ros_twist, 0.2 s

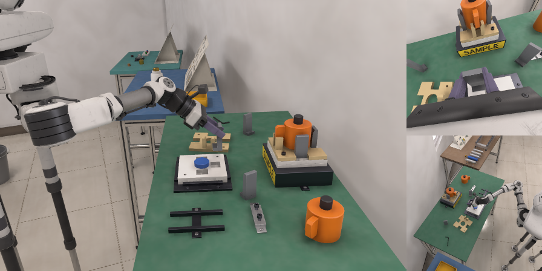R 799 54 132, 76 11 -64, 14 -99 0, 35. Base. Camera 865 -930 559, -11 91 -41, 99 10 -4

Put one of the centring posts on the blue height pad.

twist: {linear: {x: -0.023, y: -0.116, z: -0.080}, angular: {x: 0.00, y: -0.01, z: -0.03}}
gripper: {position: 0.026}
cmd_vel: {linear: {x: 0.000, y: 0.000}, angular: {z: 0.00}}
